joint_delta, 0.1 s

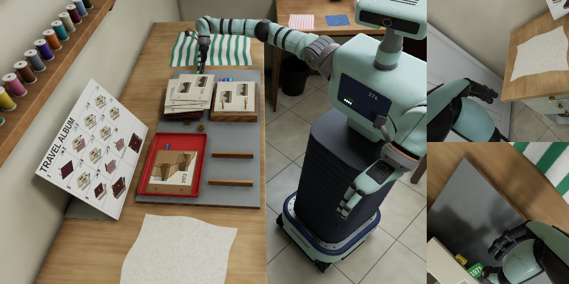R joints -7 83 21 44 -94 116 -135, 341 -672 969, 66 73 -17, -12 -13 -98, 17, tips 13 24 104, 20 54 105, 5 54 105. L joints 104 83 -56 107 123 -109 85, 497 258 1205, 0 0 -100, -100 0 0, 81, tips 13 10 103, 18 -89 104, 3 -90 105. Torso joints 222. Base. Camera 903 391 1798, -32 -58 -75, -82 56 -8

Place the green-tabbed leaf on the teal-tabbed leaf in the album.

R480489530553505469554499t500500500i500500500m500501500 B500500500
